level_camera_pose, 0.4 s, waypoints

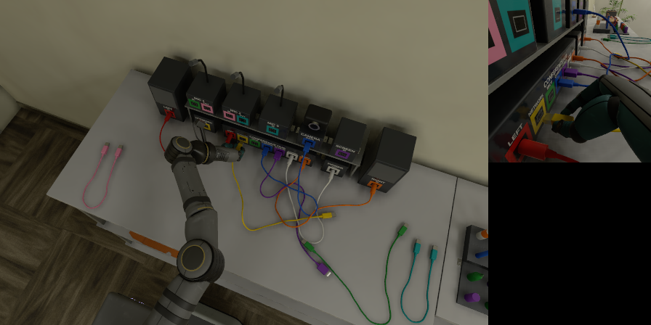R -28 966 502, 33 72 62, 88 0 -47, 4, tips 15 27 105, 13 48 105, 6 38 52. Base. Camera 1000, -1 91 42, 100 1 0
R493742375533572562588500453004t500500500i500500500m500500500 B500500500

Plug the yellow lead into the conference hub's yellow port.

R493741375533572561588500453000t499513496i502487495
